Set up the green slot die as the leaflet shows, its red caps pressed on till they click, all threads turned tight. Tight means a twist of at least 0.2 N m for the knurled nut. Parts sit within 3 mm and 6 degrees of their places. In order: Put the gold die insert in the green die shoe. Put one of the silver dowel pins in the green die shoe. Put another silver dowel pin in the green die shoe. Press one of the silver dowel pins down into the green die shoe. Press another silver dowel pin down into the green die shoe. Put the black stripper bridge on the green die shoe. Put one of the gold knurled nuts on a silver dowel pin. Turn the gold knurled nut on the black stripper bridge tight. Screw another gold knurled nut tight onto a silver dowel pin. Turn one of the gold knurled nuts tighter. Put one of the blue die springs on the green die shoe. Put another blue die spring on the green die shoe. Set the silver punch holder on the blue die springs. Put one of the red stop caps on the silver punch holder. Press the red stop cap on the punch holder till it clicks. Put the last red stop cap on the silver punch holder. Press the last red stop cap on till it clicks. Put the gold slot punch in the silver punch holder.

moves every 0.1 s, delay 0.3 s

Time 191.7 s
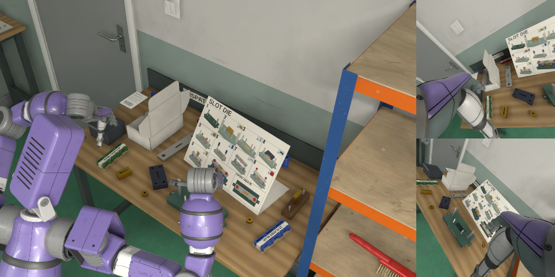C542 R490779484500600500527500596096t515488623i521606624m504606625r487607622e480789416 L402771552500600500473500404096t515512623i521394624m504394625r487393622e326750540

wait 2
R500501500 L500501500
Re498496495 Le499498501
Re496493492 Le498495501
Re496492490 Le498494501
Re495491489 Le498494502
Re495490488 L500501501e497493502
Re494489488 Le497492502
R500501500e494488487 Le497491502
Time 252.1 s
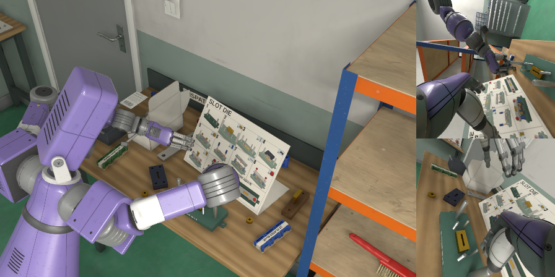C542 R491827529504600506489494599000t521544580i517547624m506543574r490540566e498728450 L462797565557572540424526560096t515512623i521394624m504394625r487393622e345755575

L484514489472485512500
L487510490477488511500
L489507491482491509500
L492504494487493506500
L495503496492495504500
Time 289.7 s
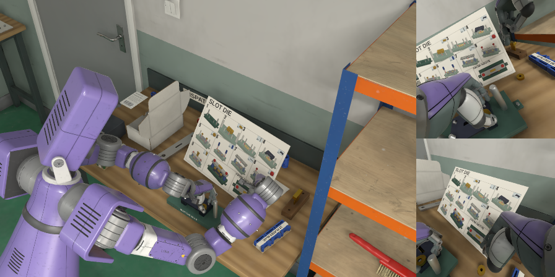C542 R527815520464592517540498591000t521544580i518547624m506543574r490540566e482804450 L489837526515599497438507422033t520480625i524432625m506432625r490460566e401786546

L501500504t497485498
Lt501487498
L499500497
L488502487t504495499
L480503477t505497500
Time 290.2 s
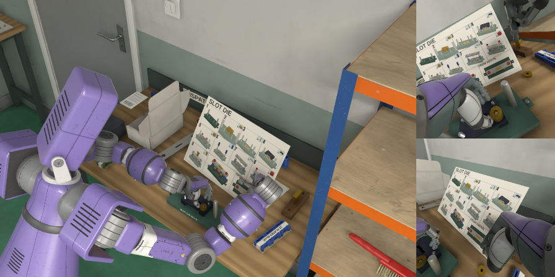C542 R527815520464592517540499592000t521544580i518547624m506543574r490540566e482804451 L486837530515599498438507422029t510475624i524431626m506431625r490460566e397785550

L491502479t505501500
L508501485t502505501
L515501482t501506501i499507498e516498485
L515500483t500505501i499509498e516497486
L517499500i499507498m500506499e510495493
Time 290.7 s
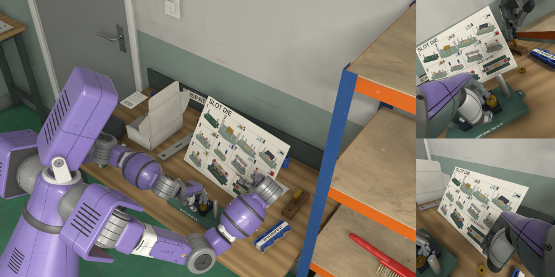C542 R527815520464592517540499592000t521544580i518547624m506543574r490540566e482804450 L481837524515599498438508422026t514468623i524425627m506431625r490460566e396788549

L517498520i500501500m500509498e503493501
L506497522t500501500
L492499513i501498501m500501500
L488501514
L487501515t494495499i500499500m500499500
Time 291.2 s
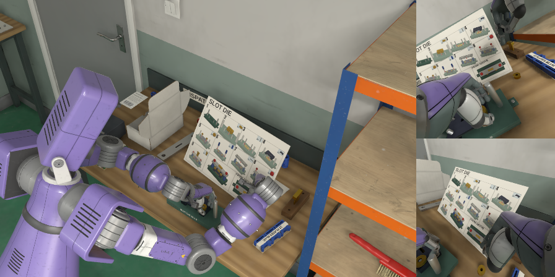C542 R527815520464592517540498592000t521544580i518547624m506543574r490540566e482804450 L490837523515599498438507422027t515475624i523433625m506431626r490460566e402786544

L481502502t491491499
L478504486t492487499e492506504
L492503480t498494499e502503496
L508501484t501500500e511500489
L515501482t502502500i500506499e515500485
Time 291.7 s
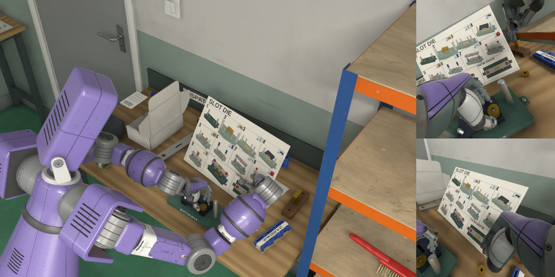C542 R527815520464592517540498592000t521544580i518547624m506543574r490540566e482804450 L484837528515599498438508422032t515478625i524431625m506431625r490460566e397787549

L514501483i500509499
L517499500t501502500i500507499
L518497519i500501500m500509498
L505497521
L492499513i500498500m500501500
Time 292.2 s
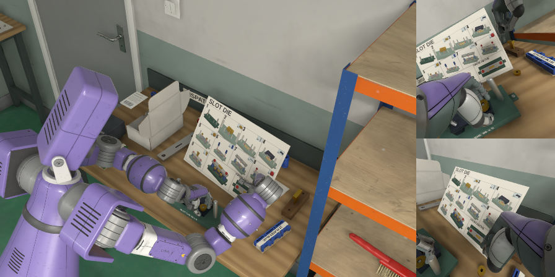C542 R527815520464592517540499592000t521544580i518547624m506543574r490540566e482804450 L486838520515599498438508422032t514474624i524431625m506424627r490460566e401787545

L488501514t498496499e489498513
L488501515t494495499i500499500
L481502502t492491499m500499500
L478503486t493487499
L492503481t498494499
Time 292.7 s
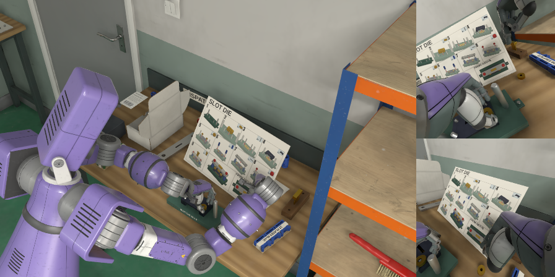C542 R527815519464592517540498591000t521544580i518547624m506543574r490540566e482804450 L488837526515599497437507422035t521482625i524432625m506432625r490460566e400786547

L508501484t501500500
L515501482t502502500i500506499e516498485
L515500483i500509499e515497486
L517498500i499507499m501505499e511495493
L517497520t501501500i500502500m500509498e504493501
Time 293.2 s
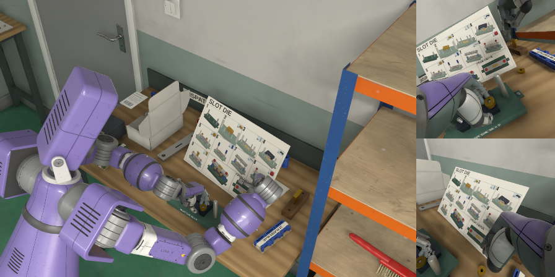C542 R527815520464592517540499592000t521544580i518547624m506543574r490540566e482804451 L483837523515599498438508422030t513473624i524424626m506431625r490460566e398788547

L506497521i500499500e497495507
L493499513m500501500e491499510
L488501513e488500512
L487501514t494494500m500499501
L481502502t491491499i500499500
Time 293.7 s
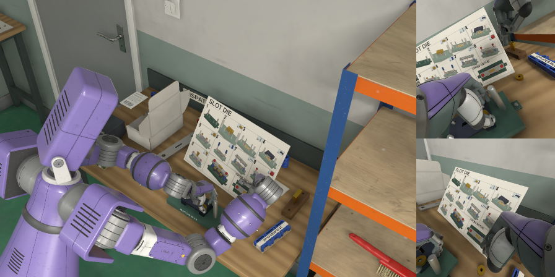C542 R527815520464592517540498591000t521544580i518547624m506543574r490540566e482804450 L490837525515599497438507422032t517479625i524433625m506432625r490460566e402786545

L478503486t491487498
L491503480t497493499
L508502485t501500500i500502500
L515501482t503502501i500507500e516498485
L515500483t502503500i500509499e516497486
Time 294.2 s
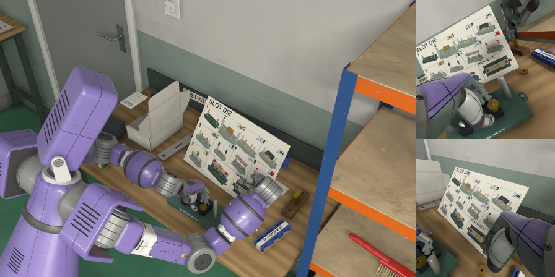C542 R527815520464592517540499592000t521544580i518547624m506543574r490540566e482804450 L482837525515599498438508422029t513474624i524430625m506431626r490460566e396788549

L517499499t501502500i499507499e511495493
L518498519i500501500m501509497e504493501
L506497521i500499500
L492499513i500498500m500501499
L488500513t498496500m499499501
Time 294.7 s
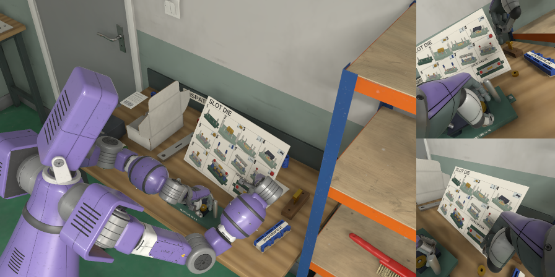C542 R527815520464592517540499592000t521544580i518547624m506543574r490540566e482804450 L488838521515599498438507422029t515475624i524433625m506428626r490460566e402787544

L487501514t494495499
L481502502t492491499
L477503487t492487498e491505504
L491503480t498493499e502503496
L509501484t501500500
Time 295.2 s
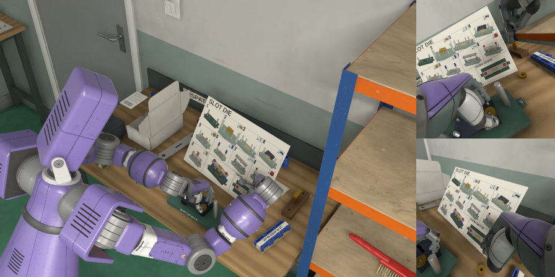C542 R527815519464592518540498592000t521544580i518547624m506543574r490540566e482804450 L487837527515599497438507422038t520484626i524432625m506431625r490460566e398786548

L515501482
L515500483t502503500i500509499
L517499500i500507499m501506498
L517497520i500501500m501509497
L506497522e497493508
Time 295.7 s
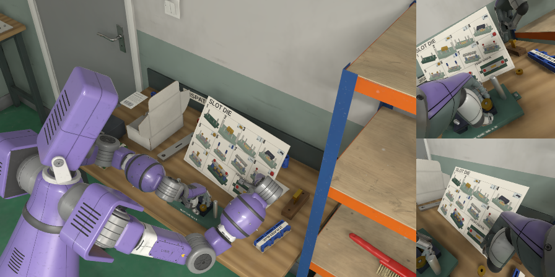C542 R527815520464592517540499592000t521544580i518547624m506543574r490540566e482804451 L485838522515599498439508422032t514473624i524428626m505426627r490460566e400788546

L492499513m500501500e492497511
L488500513t498496500i500499500m500499501e489500512
L488501514t494494500e488500511
L482502502t492491499e488503509
L477504486t492486498e491507504
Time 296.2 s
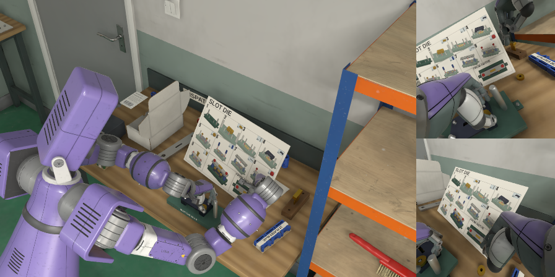C542 R527815520464592517540498591000t521544580i518547624m506543574r490540566e482804450 L489837526515599497437507422033t520480625i524432625m506432624r490460566e401786546

L490504480t497492498e501506496
L509501484t501500500e512501488
L515501482e516500484
L514500482t502503501i500509499e514500485
L512499493i499507499e508498492
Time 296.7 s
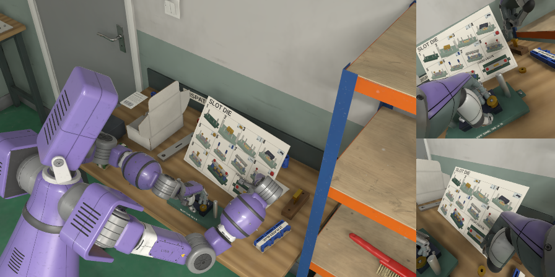C542 R527815520464592517540499592000t521544580i518547624m506543574r490540566e482804451 L481837524515599498438508422029t513472624i524426626m506431625r490460566e396788549

L508498507i500502500m500510498e502497500
L504498510i500499501m500508498e499497503
hold
L501500501i500499500m500499500
hold
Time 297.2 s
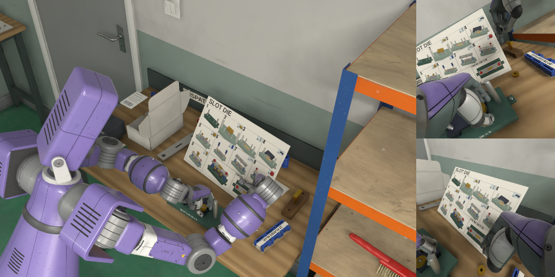C542 R527815520464592517540498592000t521544580i518547624m506543574r490540566e482803450 L488837521515599498438507422028t515475625i523434625m506430626r490460566e402787544

Ri499501500
Rt500501508i499509502m500500504 Li500499500
Rt498492529i500528505m499505522
Rt496468543i502542504m499524542
Rt495449534i506548499m501555544
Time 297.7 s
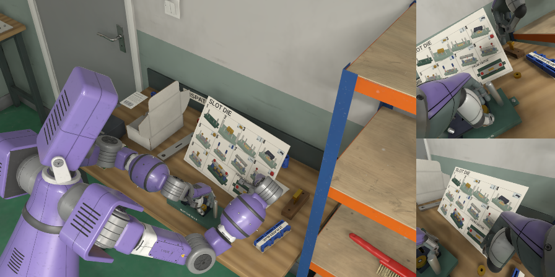C542 R527815520464592517540499592000t521544580i517547624m506543574r490540566e482803450 L488837522515599498438507422028t515475625i524432625m506432625r490460566e401787544

Rt497454515i503531496m501553528
Rt498471500i503519495m501539508
Ri503509497m501517500
Rt500495499i503507498
Rm500503500
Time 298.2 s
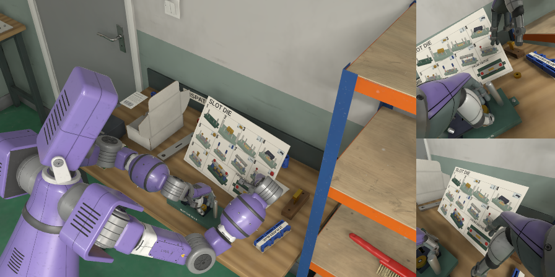C542 R527815520464592517540499592086t515496625i521598627m506595626r490540566e482803450 L488837522515599498438507422029t515475625i524431625m506431625r490460566e401787544

hold
R500501500t500503501i500497501m500497500 L500498501
R500506500499498498500t500508501i500490501m500491500 L499491503
R500513500498496494500t500511501i500488501m500488500 L498483507500501499500
R501522500497494491500t500512500i500490499m500488500 L494479521498505498500
